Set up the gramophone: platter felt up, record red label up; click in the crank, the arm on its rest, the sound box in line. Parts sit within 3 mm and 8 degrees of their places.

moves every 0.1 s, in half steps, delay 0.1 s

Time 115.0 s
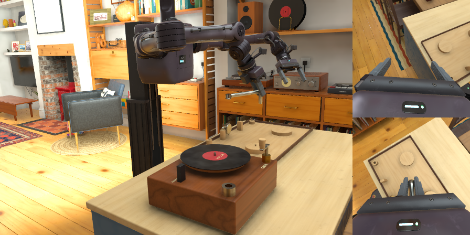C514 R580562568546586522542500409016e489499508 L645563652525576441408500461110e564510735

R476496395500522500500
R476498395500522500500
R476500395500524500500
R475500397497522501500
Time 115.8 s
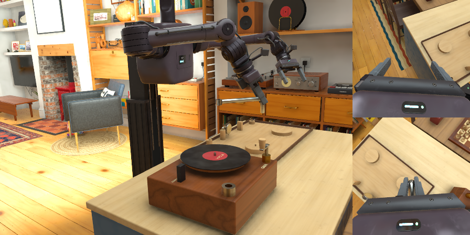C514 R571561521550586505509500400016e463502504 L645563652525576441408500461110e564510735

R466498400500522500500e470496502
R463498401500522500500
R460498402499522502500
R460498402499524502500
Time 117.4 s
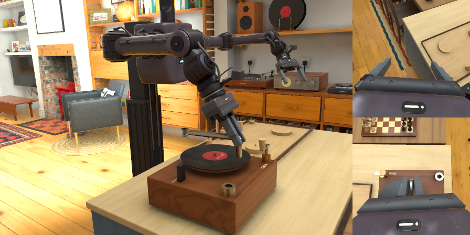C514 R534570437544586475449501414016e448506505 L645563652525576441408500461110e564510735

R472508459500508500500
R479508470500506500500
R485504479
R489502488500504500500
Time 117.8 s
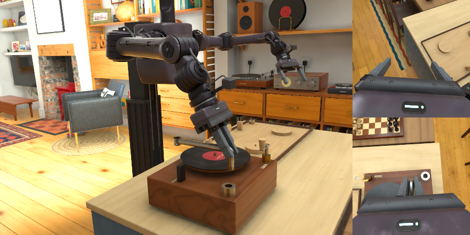C514 R528573427542586472444501417016e451505504 L645563652525576441408500461110e564510735

R493498496
hold
hold
hold
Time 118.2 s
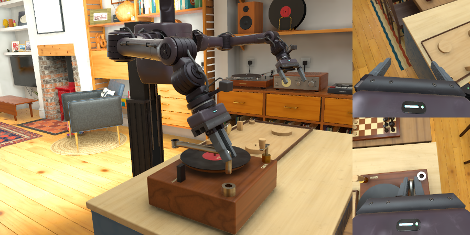C514 R526573425542586471442501418016e452505504 L645563652525576441408500461110e564510735

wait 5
R500496507
hold
hold
hold
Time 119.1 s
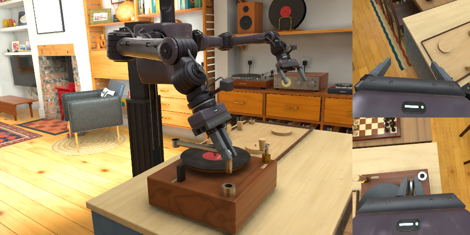C514 R527573425542586471442501418016e451505504 L645563652525576441408500461110e564510735

R498498496
R497500486
R495502478
R493504470501498503500
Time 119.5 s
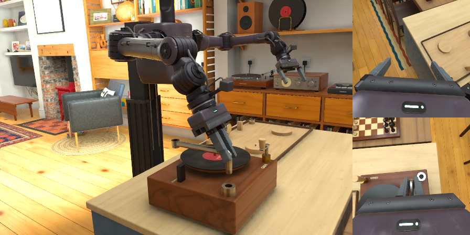C514 R527573424542586471442501418016e453505504 L645563652526576441408500461110e564510735

R494504468
R494504472
R495504482
R495504492
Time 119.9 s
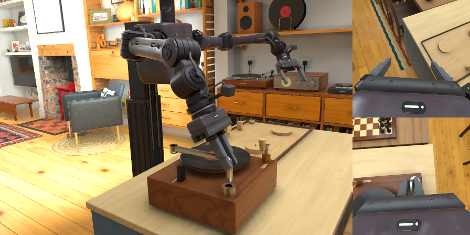C514 R526575417541587472443501418016e464506504 L645563652525577441408500461110e564510735

R496506500
R498508503
R500508504
R500506504
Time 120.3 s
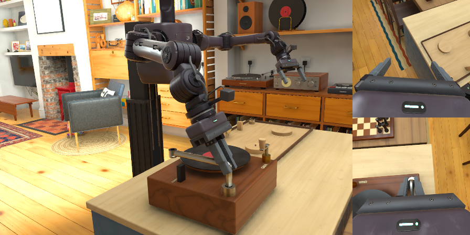C514 R525577415541587472443500418016e466507504 L645563652526576441408500461110e564510735

hold
hold
hold
R498508506
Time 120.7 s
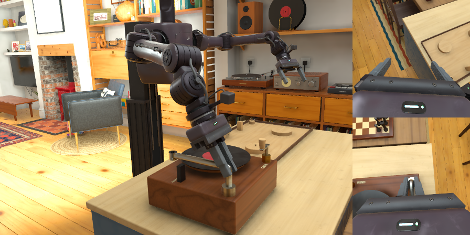C514 R525578415541587472443500418016e467507504 L645563652525577441408500461110e564510735

R498518506
R500522504
R498522503
R497522505
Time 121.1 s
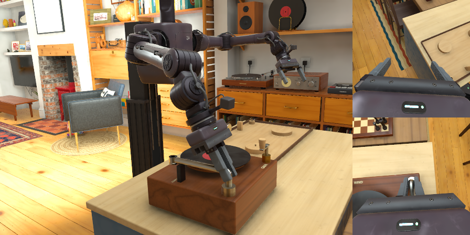C514 R525581415541587471443500418016e467509504 L645563652526576441408500461110e564510735

R498530503
R498536503
R498540506
R498544506
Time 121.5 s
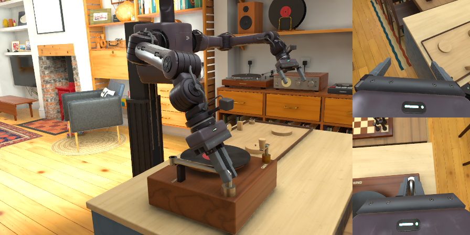C514 R525582415542586470443500418016e468509504 L645563653526576440408500461110e564510735

R497546505
hold
hold
R500534504
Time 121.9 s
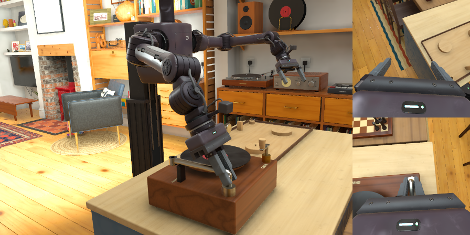C514 R525583415542586470443500418016e468510504 L645563653525576441408500461110e564510734

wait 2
R500526504
R500520504
R500512504
R500506504
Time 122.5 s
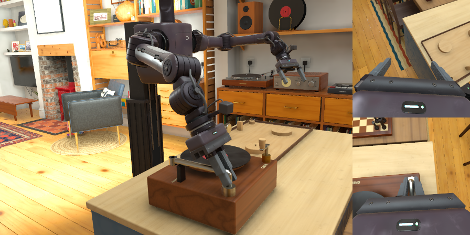C514 R525584415542586471443500418016e468510504 L645563653525576441408500461110e564510734

R500500504
R500494504
R500492504
hold
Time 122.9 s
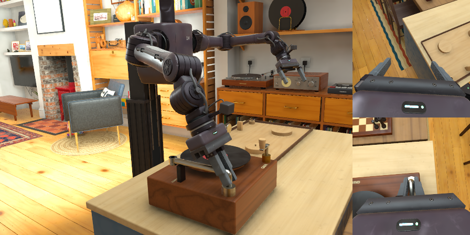C514 R525584415541587471443500418016e467510504 L645563652525577441408500461110e564510735

hold
R500494504
R501498506500500500514
hold
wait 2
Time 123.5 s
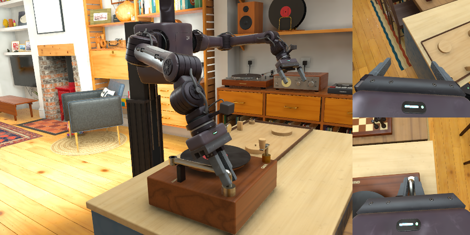C514 R525584415541587472443500418021e467510504 L645563652526576441408500461110e564510735

R496498502
hold
hold
hold
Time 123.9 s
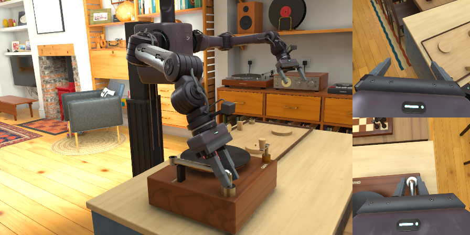C514 R525584415541587472443500418030e468510504 L645563652526576441408500461110e564510735

hold
hold
R497490505 L489502495500502500500
R494480506 L475506487500506500500
R492466509 L459510474502512501500
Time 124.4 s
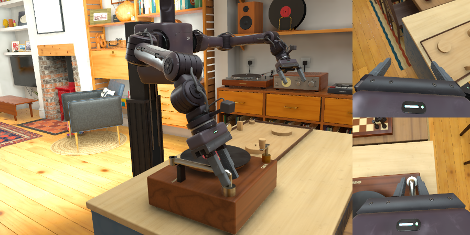C514 R525582415541587472443500418030e467509504 L643563651525577441408500462110e564510735

R493454515500498500500 L444514465502516501494
R503448525498494499500 L428518452502518501500
R516446538499492497500 L419520449503520499468
R535450553499486497500 L416520445503524499500
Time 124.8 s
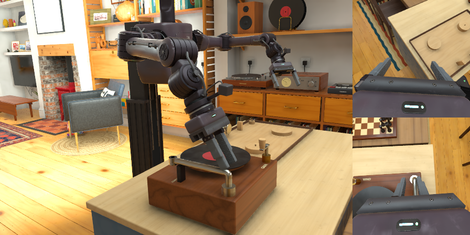C514 R525573419542586472445500416030e460506504 L630567642517578439403500474110e563511735

R551458565499482497500 L416522445503524502460
R561466576499478497500 L416524445503524502460
R564472583498476496500 L416522445502526501460
R563480587498474496500 L415520447503528499473
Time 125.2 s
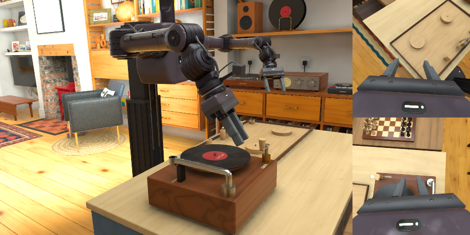C514 R537564433548585478458500409030e454504504 L612572629505579439400500492060e565512734

R559486589499474494500 L414520446503528499500
R557492593500474496500e499494502 L416520445504526500500
R555496596500472496500 L418522446504526500500e534512458
R554496598499470494500 L417522448503528499500
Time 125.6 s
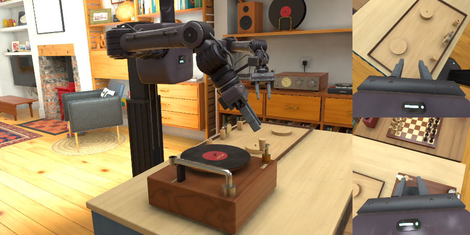C514 R550562453554583487477500403030e451503505 L593577616493581442401500513040e570516728

R551498599499472494500 L415520447503528499500
R548496601500472496500 L415520447503526499500
R545496601500472496500 L417522448503526499500
R542498602500472496500 L417522448503524499500
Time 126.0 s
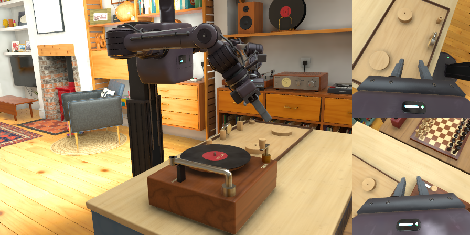C514 R562562475558581499498500400030e452503504 L574582604481583447406500533040e577519717

R541498604502472494500 L419520449503522499500
R538500604502474494500 L422518451503522499500
R535500602500476496500 L427518454501520498500
R533500598500478496500 L437516461501516498500
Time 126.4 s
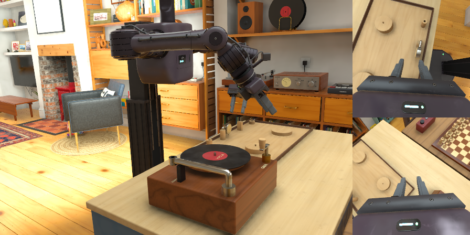C514 R571562497560579511519500402030e454504504 L557587592473584453413500549040e583525701

R528502594502480497500e528498496 L448512467501514498500
R523500583502482497500e527496498 L458508473500510500500
R519498571499484497500e527498498 L467508481500508500500
R516500557501488498500e526498500 L479504489500506500500
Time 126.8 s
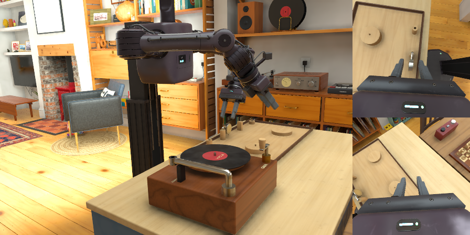C514 R577563516560577521533500406030e460504504 L546590585469585456418500557040e585528688

R513500544501490498500 L485502493500504500500
R508498529
R504498519500496500500
R500498512
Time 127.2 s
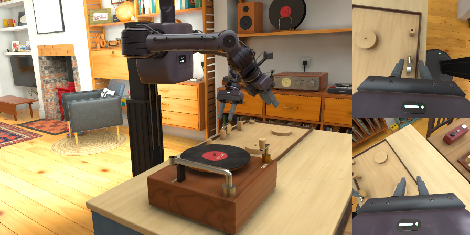C514 R580563524559577525539500408030e463504504 L544590583468585457420500560040e585529684

hold
hold
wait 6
L500500504
hold
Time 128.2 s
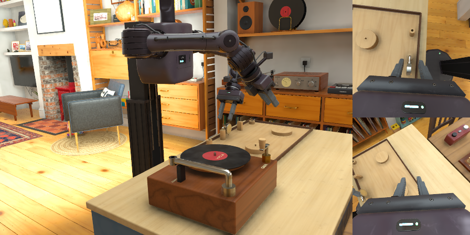C514 R580563525559577525539500408030e464503504 L544590583468585457420500559040e585529684

hold
hold
L498506499
L497516493500500500495
L494524487
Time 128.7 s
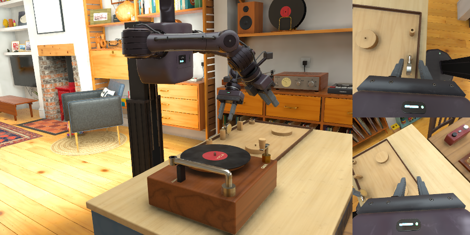C514 R580563525559577525539500408030e464503504 L544591583468585457420500560040e585529684

L491528485498502499488
L491526487
L490522489
L493518493e500502486
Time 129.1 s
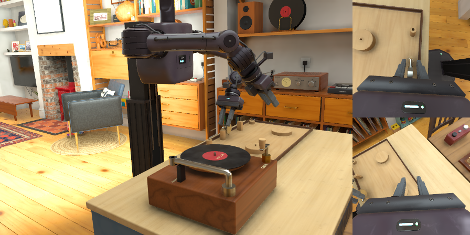C514 R580563525559577525539500408030e464503504 L542597580468585457420500560028e584532681

L495512497
L498504499500500500500
L498500503
hold
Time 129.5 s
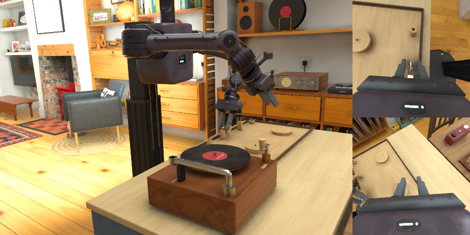C514 R580563525559577525539500408030e464504504 L541600578468585457420500560028e584533679

L499498502500500500472
hold
hold
hold
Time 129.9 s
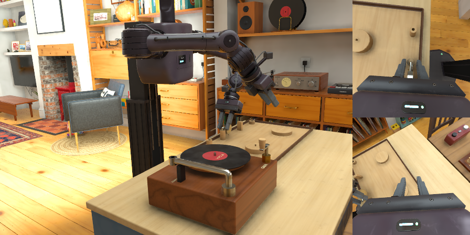C514 R580563525559577525539500408030e464504504 L541600578468585458420500560028e584533679

hold
hold
hold
hold
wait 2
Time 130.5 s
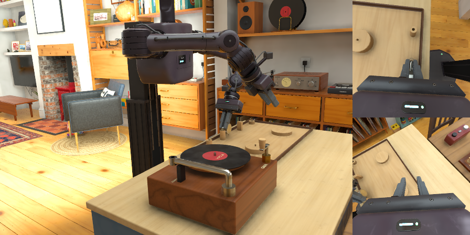C514 R580563525559577525539500408030e464504504 L541599578468585458420500560009e584533679

L498496503
L498490503
L499478502
L499468502
L498460503
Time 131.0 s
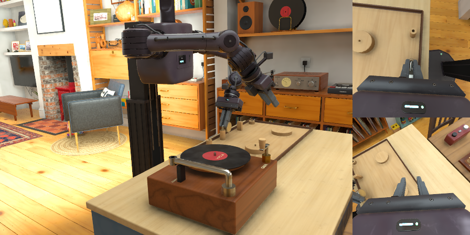C514 R580563525559577525539500408030e464504504 L541597578468585458420500560009e584532679

L499452502
L499450502
L499454502
L499464502
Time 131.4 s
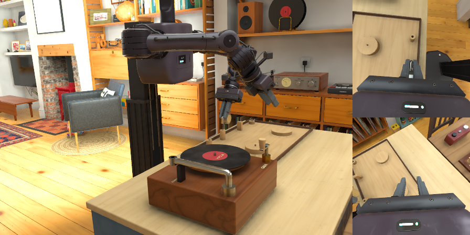C514 R580563525559577525539500408030e464504504 L541587578468585458420500560009e586528678

L498472503
hold
L499496502
hold
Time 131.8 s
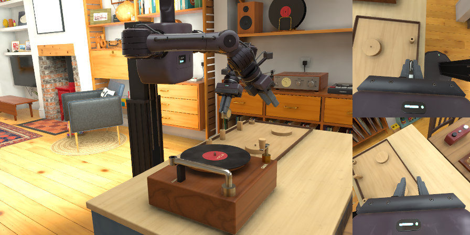C514 R580563525559577525539500408030e464504504 L541582578468585458420500560009e586525678

hold
hold
B499494496
B497483489
B495472481
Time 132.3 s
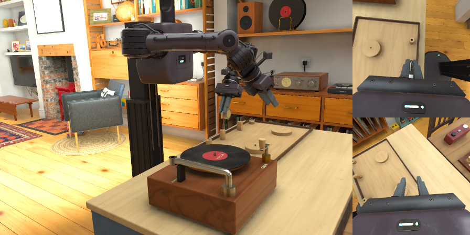C514 R578563524559577525539500408030e463504503 L540582577467584458421500561009e586525677

R493500493501500498500 B493462474
R493500493 B491454468
L497498498501500498500 B490448465
L499498502 B489446463
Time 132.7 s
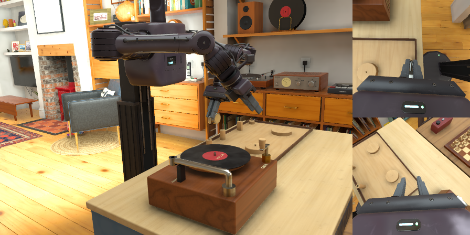C514 R557563500561577520531500405030e443504492 L523582557464585461426500568009e579525655

B489446463
B490449464
B491455468
B492462474
